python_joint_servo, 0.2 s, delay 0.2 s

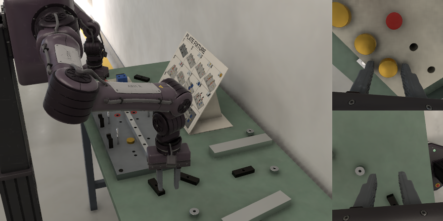R joints 95 97 -118 121 -71 -12 -149, 297 -411 167, 0 0 -100, -99 17 0, 34. L joints 74 89 -126 108 -40 -15 -32, 259 432 44, 1 0 -100, 71 -70 0, 42. Torso joints 918. Base. Camera -20 -1312 963, 28 82 -50, 95 -33 0
right.servo_j([1.660, 1.694, -2.057, 2.107, -1.231, -0.210, -2.595])
right.gripper.move(0.034)
left.servo_j([1.300, 1.552, -2.195, 1.891, -0.696, -0.260, -0.559])
left.gripper.move(0.042)
torso.move(0.918)
base.move(0.000, 0.000, 0.000)

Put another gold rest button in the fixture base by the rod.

left.servo_j([1.300, 1.552, -2.193, 1.889, -0.698, -0.253, -0.560])
left.gripper.move(0.005)
